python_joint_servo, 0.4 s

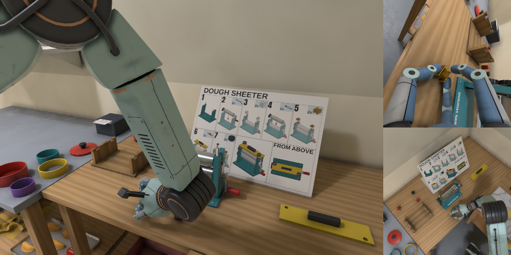R joints 46 45 110 -108 -66 79, 404 -172 27, 47 66 -58, 87 -27 40, 24, tips 0 -22 147, 14 9 146, -18 11 146. Torso joints 243. Base. Camera -35 -432 448, 89 25 -39, 26 -96 -2
arm.servo_j([0.796, 0.792, 1.913, -1.886, -1.145, 1.381])
arm.gripper.move(0.024)
arm.move_thumb(0.000, -0.022, 0.147)
arm.move_index(0.014, 0.009, 0.146)
arm.move_middle(-0.018, 0.011, 0.146)
torso.move(0.243)
base.move(0.000, 0.000, 0.000)

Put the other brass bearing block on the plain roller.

arm.gripper.move(0.019)
arm.move_thumb(0.000, -0.022, 0.146)
arm.move_index(0.008, 0.004, 0.146)
arm.move_middle(-0.017, 0.010, 0.146)
